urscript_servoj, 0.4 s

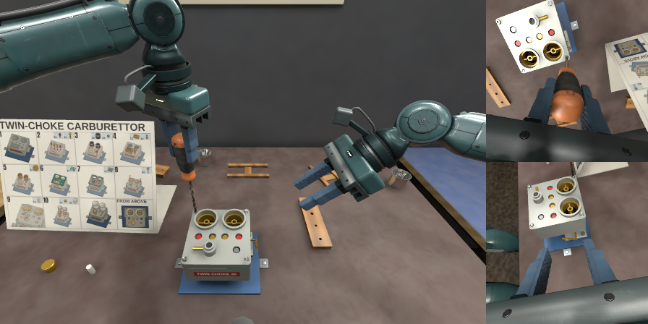R joints 96 62 -94 114 125 -55 -49, 415 -118 220, 1 72 -70, 100 0 1, 43. L joints 108 31 -87 95 106 -100 -144, 450 109 291, 1 0 -100, 50 86 0, 31. Torso joints 377. Base. Head 0 37. Camera 116 0 519, 80 0 -60, 0 -100 0
servoj([1.6669, 1.0737, -1.6458, 1.9886, 2.1753, -0.9553, -0.8465]) # right
rq_move(155) # right
servoj([1.8815, 0.5355, -1.5173, 1.6565, 1.8541, -1.7535, -2.5166]) # left
rq_move(184) # left
set_torso([0.377])
set_base([0.000, 0.000, 0.0000])
set_head([-0.0017, 0.6461])

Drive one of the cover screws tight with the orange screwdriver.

servoj([1.6652, 1.0735, -1.6466, 1.9879, 2.1749, -0.9545, -0.8479]) # right
servoj([1.9107, 0.5281, -1.5463, 1.6392, 1.8829, -1.7441, -2.0137]) # left
rq_move(255) # left
set_base([0.000, 0.000, -0.0002])
